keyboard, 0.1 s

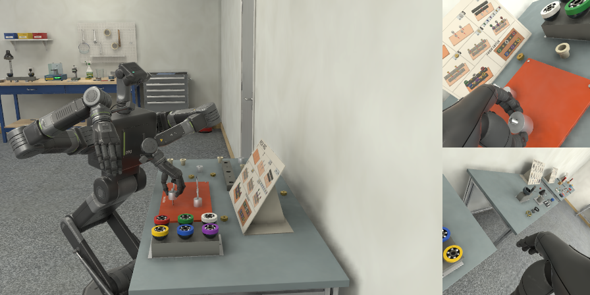R -341 385 1210, 0 100 1, 44 0 -90, 96, tips 15 -12 123, 21 106 124, 4 106 125, -13 107 122, -28 104 102. L -211 638 1613, 0 100 0, -97 0 26, 27, tips 15 -25 124, 23 -67 126, 6 -67 125, -10 -43 56, -22 -42 51. Base. Camera 706, 0 26 97, 100 1 0

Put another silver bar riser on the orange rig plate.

L> f6 x15
